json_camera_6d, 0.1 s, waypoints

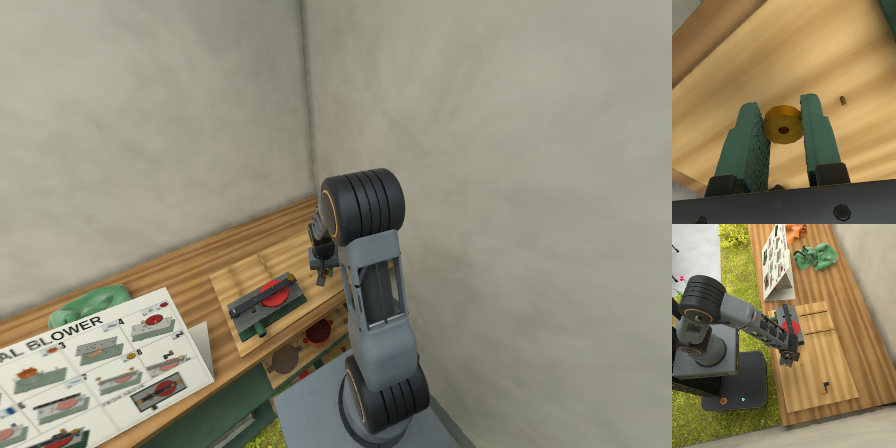R -38 163 771, 1 73 68, -99 10 -10, 25. Base. Camera 737, 0 -74 -67
{"arm": {"position": [-0.038, 0.163, 0.771], "rotation": [0.147, 0.673, -0.725, -0.989, 0.105, -0.102], "gripper": 0.025}, "base": [0.000, 0.000, 0.000]}

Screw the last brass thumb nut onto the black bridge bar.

{"arm": {"position": [-0.077, 0.164, 0.745], "rotation": [0.406, 0.616, -0.675, -0.914, 0.278, -0.295], "gripper": 0.000}, "base": [0.000, 0.000, 0.000]}
